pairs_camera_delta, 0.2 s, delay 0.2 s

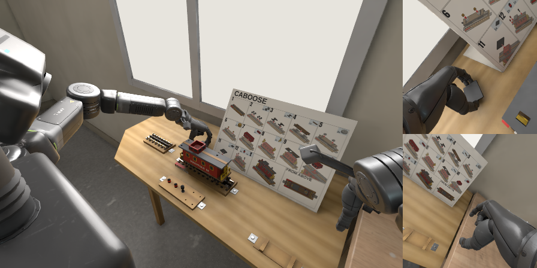R 300 162 433, 3 82 56, 64 -45 62, 41, tips 15 8 124, 15 85 125, 7 43 74, -10 40 66, -22 39 60. L -3 45 947, 4 83 56, -91 26 -32, 47, tips 15 -15 124, 24 -77 125, 7 -77 125, -10 -40 62, -21 -40 56. Base. Camera 586, -3 -82 -56

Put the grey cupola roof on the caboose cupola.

R: position x=+0 y=+0 z=+0 rotation rx=+0.0 ry=+0.1 rz=+0.0 grip=+1 thumb thumb_x=-1 thumb_y=+0 thumb_z=+0 index index_x=+0 index_y=+0 index_z=+0 middle middle_x=+0 middle_y=+0 middle_z=+0 ring ring_x=+0 ring_y=+0 ring_z=-1 little little_x=+0 little_y=+0 little_z=-1 | L: position x=+0 y=-7 z=-5 rotation rx=-0.1 ry=+0.0 rz=+0.0 grip=-15 thumb thumb_x=+1 thumb_y=-6 thumb_z=+0 index index_x=+0 index_y=+3 index_z=+0 middle middle_x=+0 middle_y=+4 middle_z=-1 ring ring_x=-1 ring_y=-2 ring_z=-2 little little_x=+0 little_y=-1 little_z=-2 | base forward=+0 left=+0 turn_left=+0.0
